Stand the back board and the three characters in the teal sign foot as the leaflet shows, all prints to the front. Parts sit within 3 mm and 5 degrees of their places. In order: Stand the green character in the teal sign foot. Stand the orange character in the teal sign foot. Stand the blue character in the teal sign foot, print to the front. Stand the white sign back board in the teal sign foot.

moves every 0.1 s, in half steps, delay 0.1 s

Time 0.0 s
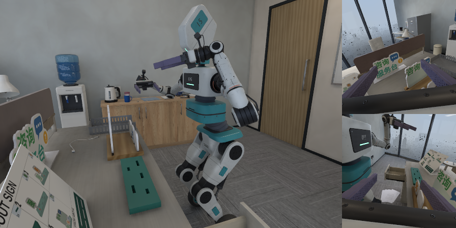C514 R459540589535524410407504464128e495556681 L482499478404524515516505599128e568545432

hold
B500500505
B500500519
B500500537
R500500498 L502500498 B500500552
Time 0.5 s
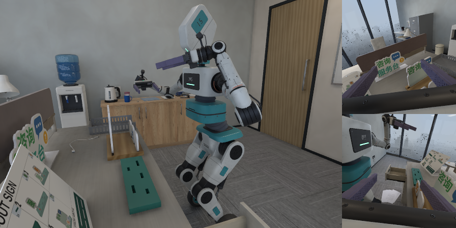C514 R458540585539524411408504461128e493556679 L485499476404524511513505599128e571545432

B500500560
R500500498 L502500498 B500500562
B500500556
L500500500 B500500545
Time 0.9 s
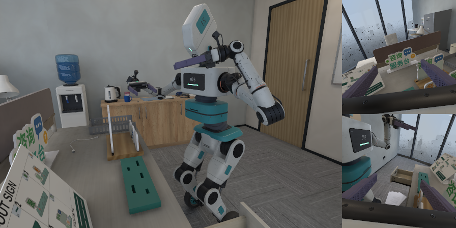C514 R456540566555524420417504445128e474556665 L503499463403524494495505600128e594545436

B500500529
R500500502 L498500502 B502500510
L496500503 B511500492
R498500502 B525499477
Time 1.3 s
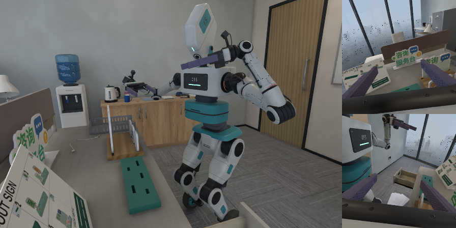C514 R456540559560524424421504439128e465556656 L510499459404524487488505599128e606545439

B540499466
B548499461
R498502500 B548499461
B539498468
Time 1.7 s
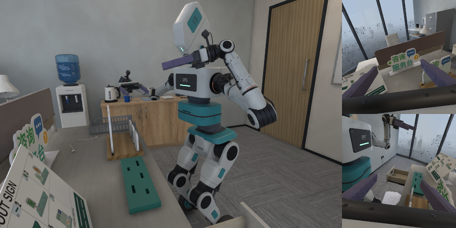C514 R441540559551524418415504448128e461556656 L484499454403524497498505600128e582545427

B525499479
hold
R504498499
hold
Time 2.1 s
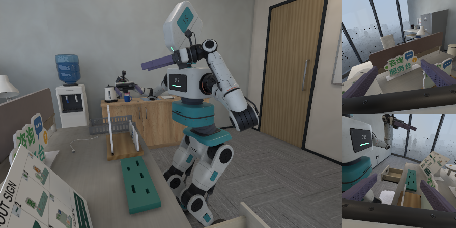C514 R433540561547524415412504452128e458556656 L470499453403524502503505600128e562545419

hold
R498500498
hold
hold
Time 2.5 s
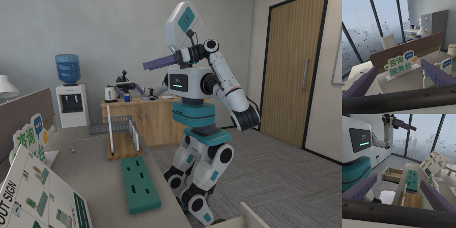C514 R434540560547524415412504452128e458556656 L471499454403524502503505600128e563545419

hold
R492488514 L484512513498506498460
R483474531 L466528526497514494460
R477464543 L452540539497518492460
R474456549 L444548550495522493500
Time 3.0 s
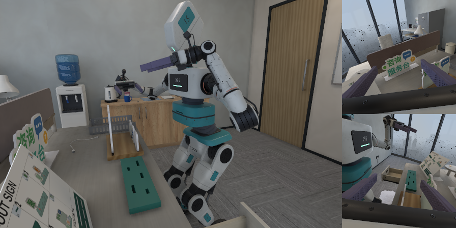C514 R432537564547524415412504452128e457554656 L468502456404526506508506599128e561545419

R474456549 L439556557495522493460
R475462545 L438560565494522491466
R480470536 L441560571494524491500
R484476527 L446560574495524493500
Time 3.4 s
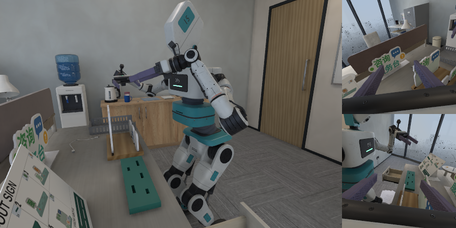C514 R426528574547525415412504452128e455548658 L454514469408533521525509596088e551549420

R492486514 L452562577497524492500
R499496504 L457562580496524490500
L462562584494522491500
L466560587495522493500
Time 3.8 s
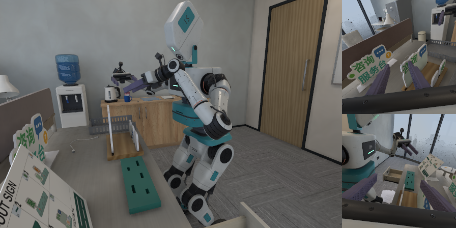C514 R424525578547524415412504452128e454545658 L443527486416540536543510590054e538554425

L470560588495524493500
L472560588494524491500
L477558589494522491500e444524542
L481558591494522491500
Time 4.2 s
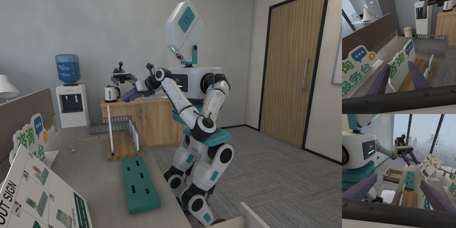C514 R424525578547525415412504452128e454545658 L436541505426547548559510580054e525559432

L483558592494522491500
L485556592497524492500
L485558592497524492500
L485558592494522491500
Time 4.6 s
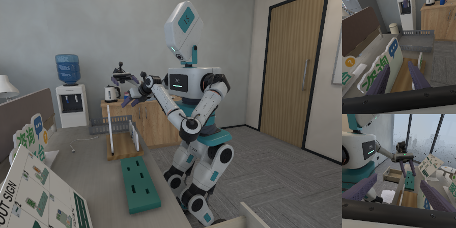C514 R424525578547524415412504452128e454545658 L432554526439553558572509568054e514563442

L485558590494522491500
L485558588494522491500
L486558586497522492500
L488554583497522492500
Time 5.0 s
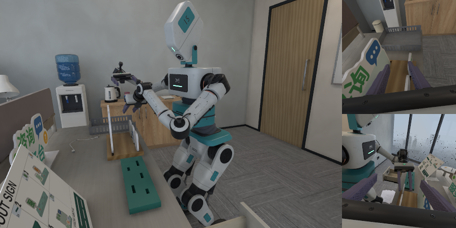C514 R424525578547524415412504452128e454545658 L429567546453560565584506554054e504564454

L488550571494522491500
L488542561495522493500
L492534546497520492500
L496526533497516494500
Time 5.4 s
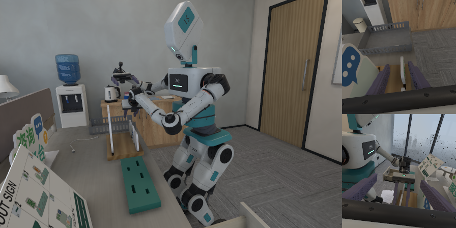C514 R424525578547524415412504452128e454545658 L426578562469565570592502539054e496563466

L497514517
hold
R500500500
L500500500
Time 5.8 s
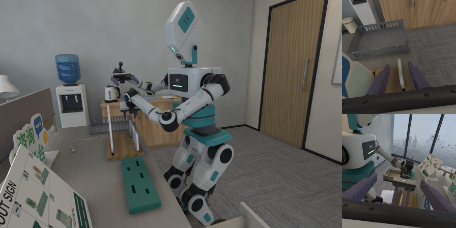C514 R424525578547524415412504452128e454545658 L425582567476567571595500532054e493562471

L500504502
L497520507
L496536513500500500477
L495548519
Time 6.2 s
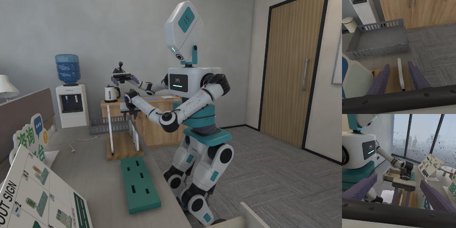C514 R424525578547524415412504452128e454545658 L425585568476567571595500532054e494562471

L493552519
L494544515
L498532511500500500500
L499518506
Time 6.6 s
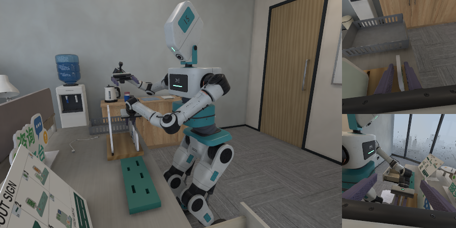C514 R424525578547524415412504452128e454545658 L424595571476567571595500532031e495566475

Le504506510
hold
L500500500500500500469
hold
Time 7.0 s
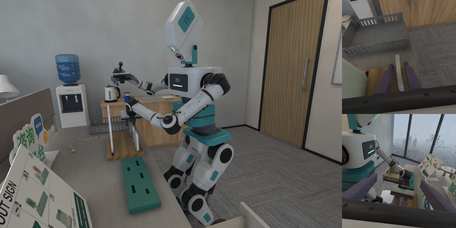C514 R424525578547524415412504452128e454545658 L424596572476567571595500532031e496567476

hold
hold
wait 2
L500498500
L500486500
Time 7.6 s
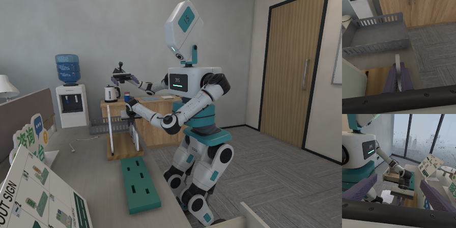C514 R424525578547524415412504452128e454545658 L424596572476567571595500532009e496567476

L500474500
L500462500
L500458500
L500472500
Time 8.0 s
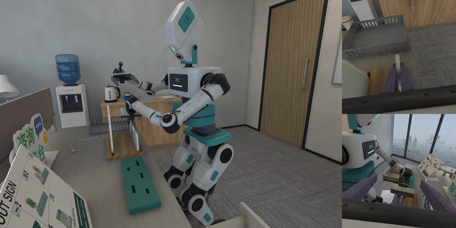C514 R424525578547524415412504452128e454545658 L424591572476567571595500532009e494565476

hold
hold
hold
L523496502
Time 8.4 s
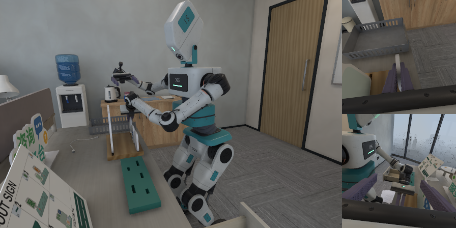C514 R424525578547524415412504452128e454545658 L424588572476567571595500532009e493564476

L547492502
L562490485
L571488464
L571490439
